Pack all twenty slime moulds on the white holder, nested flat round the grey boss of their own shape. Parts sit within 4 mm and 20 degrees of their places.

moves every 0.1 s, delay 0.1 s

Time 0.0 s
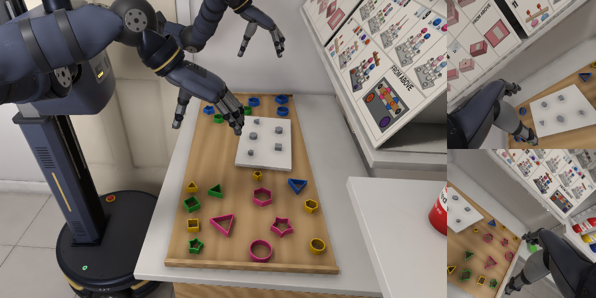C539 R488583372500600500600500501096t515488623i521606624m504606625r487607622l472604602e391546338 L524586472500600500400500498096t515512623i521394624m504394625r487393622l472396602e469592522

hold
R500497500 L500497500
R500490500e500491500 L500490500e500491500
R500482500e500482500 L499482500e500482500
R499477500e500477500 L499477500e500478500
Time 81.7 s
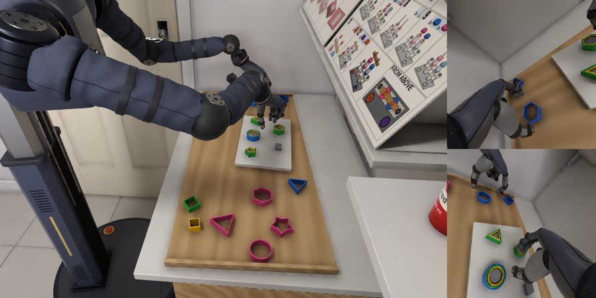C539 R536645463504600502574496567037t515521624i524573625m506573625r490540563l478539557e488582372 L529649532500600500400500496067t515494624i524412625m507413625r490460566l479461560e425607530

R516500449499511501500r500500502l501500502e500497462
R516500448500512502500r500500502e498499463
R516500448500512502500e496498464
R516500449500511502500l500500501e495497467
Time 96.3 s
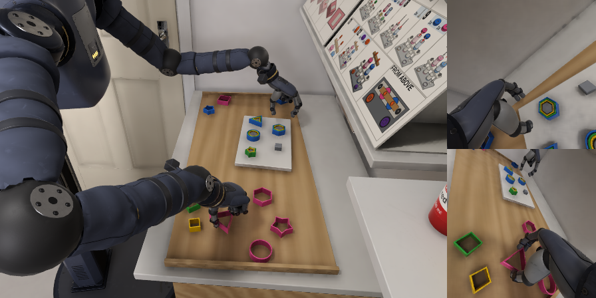C539 R498652374500600500570500571047t515513624i524573625m506576626r490540566l479540559e447565296 L551644487501600501400501509052t515487624i524420625m507420625r490460562l478459555e449607506

R508481529t501513498i500495499m500494498e519502510 L517496543500492500500r500500502l501501503
R511491543500499500500t500511498m500494498r500500497 L517496541500492500500r500500502
R513497550t500512498i499492498m500492498r500500497l501501498 L515497537499494500500l500500502
R514499552499499500500m500493499l501501498 L513497532499495500500r500499501l500500501
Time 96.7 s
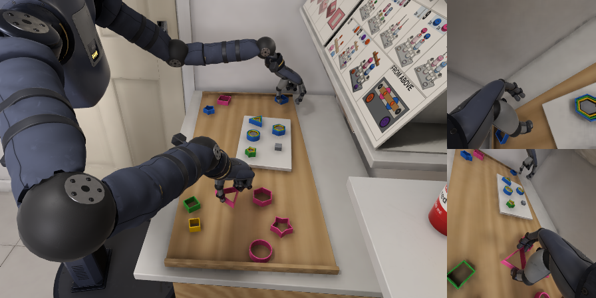C539 R502645389500600500570500572043t515516624i524573625m506575625r490540562l479540556e455566301 L559642505500600500400500498052t515487624i524420625m507420625r490460565l479461559e454600510

R514500553500498500500r500500497l501501498 L510497526500496500500
R514500553i499493499r500501497l500500498 L508496521
R514499552500499499500e531514542 L505498512501499500500
R513499552500499499500r500501497l500500498e529510544
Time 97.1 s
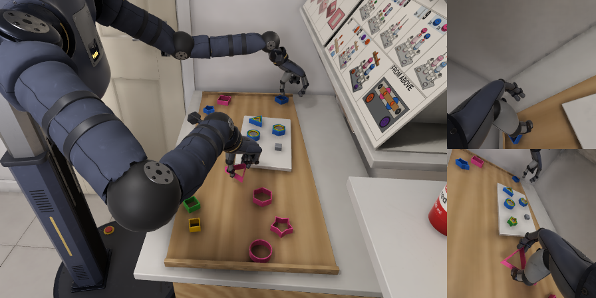C539 R509645415500600500568500573042t515516624i525573625m506574625r490541559l479541553e474576322 L563641516500600500400500493052t515487624i524420625m507420625r490460566l478461560e459593511

R513500552500498500500 L500500500
R513500552500498500500
R514499552i498494499r500501499l500501499
R514499553500499499500
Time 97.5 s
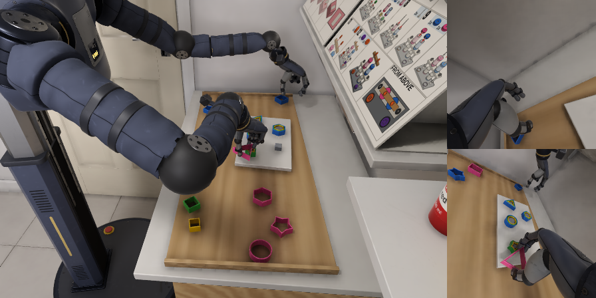C539 R515645436499600500566501575042t515516624i525572625m506574625r490541557l479541552e482579337 L563641516500600500400500493052t515487624i524420625m507420625r490460566l478461560e459593511

R514499552500498499500e514501552
R514499552e510499551
R514499552501499500500e506500553
R513500552501498500500e502499553
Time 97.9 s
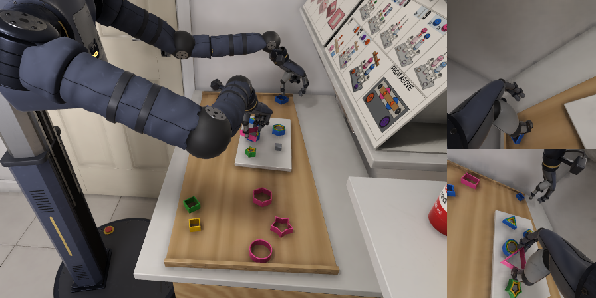C539 R521645459500600499565501576042t515516624i524573625m506574625r490542556l478542551e488581361 L563641516500600500400500493052t515487624i524420625m507420625r490460566l478461560e459593511

R513500549e498498552
R512500544e495497551
R510500538
R509502531500499499500
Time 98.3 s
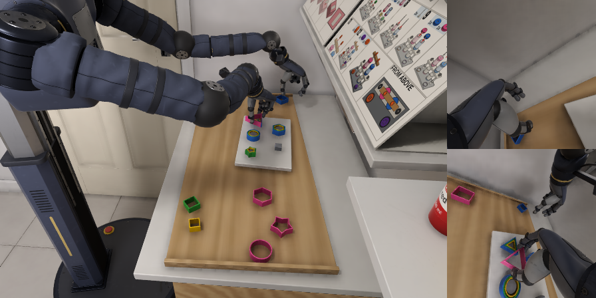C539 R526645480499600500563501577042t515516624i524573625m506574625r490542556l478542551e488580384 L563641516500600500400500493052t515487624i524420625m507420625r490460566l478461560e459593511

R507506522
R504508514
R502505507501500499500
hold
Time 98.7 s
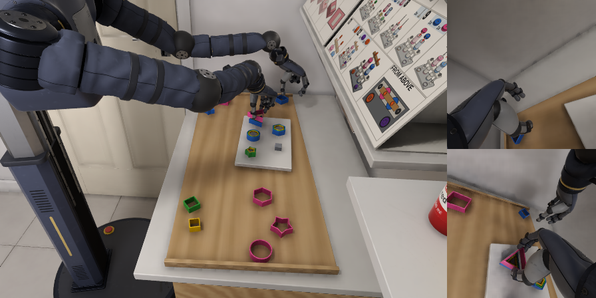C539 R529648490500600500563501578042t515516624i524573625m506574625r490542556l478542551e483580399 L563641516500600500400500493052t515487624i524420625m507420625r490460566l478461560e459593511

hold
hold
hold
hold
R499502500501498496500
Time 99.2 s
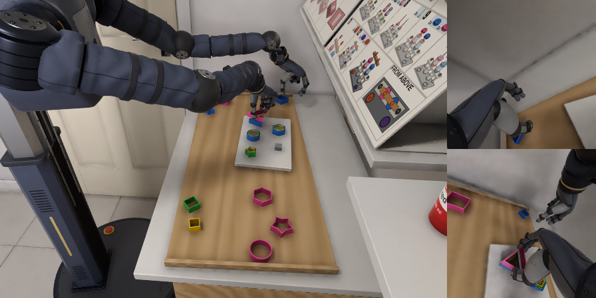C539 R529648490500600500563500578042t515516624i524573625m506574625r490542556l478542551e483580399 L563641516500600500400500493052t515487624i524420625m507420625r490460566l478461560e459593511

R498504499501497492500
R498505499501498494500
R499506500
R500507500
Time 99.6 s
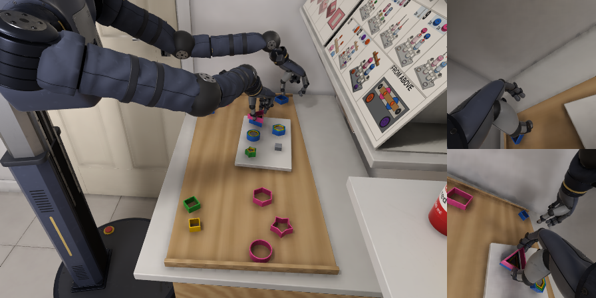C539 R529650490508600502560494580042t515516624i524573625m506574625r490542556l478542551e483582397 L563641516500600500400500493052t515487624i524420625m507420625r490460566l478461560e459593511

R500508500
R500509500
R500508500
R500506499
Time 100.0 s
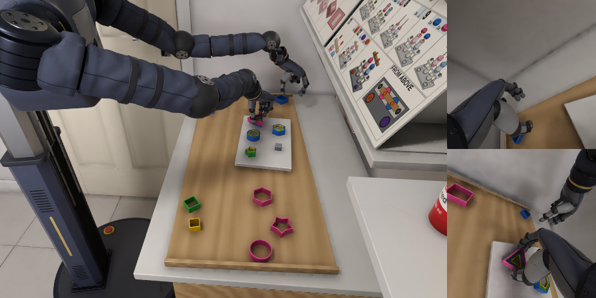C539 R529653490508600502560494580042t515516624i524573625m506574625r490542556l478542551e481583399 L563641516500600500400500493052t515487624i524420625m507420625r490460566l478461560e459593511

R500504500
hold
hold
Rt501509499i499495499m500495498r500501500 Lt500504500i500496500m500496500
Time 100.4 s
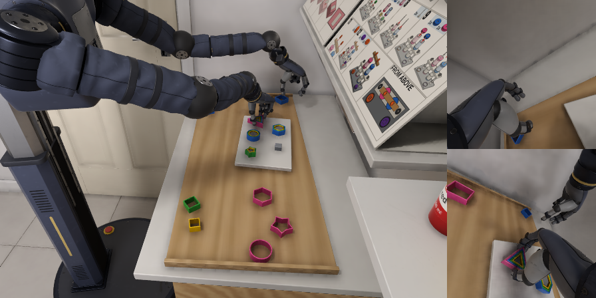C539 R529654490508600502560494580042t514516624i524573625m506574626r490542556l478542551e481584399 L563641516500600500400500493052t515487624i524420625m507420625r490460566l478461560e459593511

R500501500t500503500i500498500m500498500 Lt500511500i500489500m500489500
Rt500499500i500501500m500501500r500499500 Lt500510500
R500500499t500498500i500502500m500502500r500499500
R500492499t500497500i500504500m500504500
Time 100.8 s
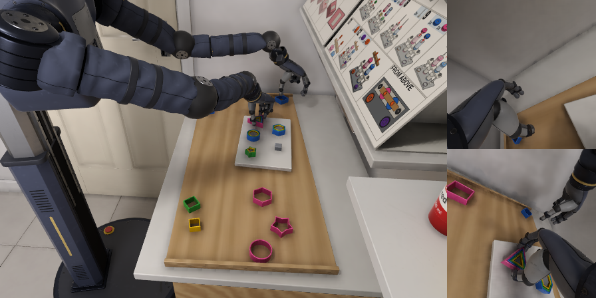C539 R529654490508600501560494580045t514514624i524574625m505576626r490542556l478542551e481584399 L563641516500600500400500493073t515497624i524410625m507409625r490460566l478461560e459593511

R499482498t500496500i500504500m500504500 L499500498
R496478491500501500500t501496500i499508500m501507500r500500503l500499501e512490481 L497500490500501500500
R492480481500503500500t501498500i499506500m501505500r500499504l501498505e514491472 L494500481500503500500
R487488469500504501500t501500500r500499508l500499504 L491500472500506500500
